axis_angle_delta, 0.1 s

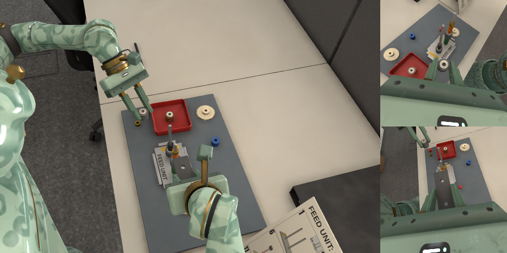R 473 -97 197, 23 67 -71, 95 -33 0, 35. L 502 144 149, 8 -71 -70, -99 -11 -1, 27. Camera 264 -371 866, 35 46 -81, 82 -57 3

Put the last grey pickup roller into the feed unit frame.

right position: 0.0 0.0 0.0; rotation: 0.58 0.11 0.81 0.1; gripper: 0.0
left position: 1.4 -3.1 3.1; rotation: -0.62 -0.72 0.31 0.2; gripper: 0.1
